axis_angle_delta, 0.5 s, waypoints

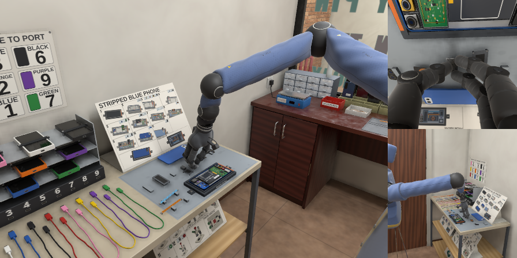R 829 -77 27, 29 -1 -96, -1 100 -1, 0, tips 0 -11 176, 15 13 178, -15 8 177. Base. Camera 84 557 636, 69 -58 -42, -65 -76 -1

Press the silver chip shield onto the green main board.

position: -1.0 -0.4 1.5; rotation: -0.03 0.93 0.37 2.8; thumb: 0.0 0.3 -0.1; index: 0.0 -0.3 0.0; middle: 0.0 0.0 0.0
base: 0.0 0.0 0.0
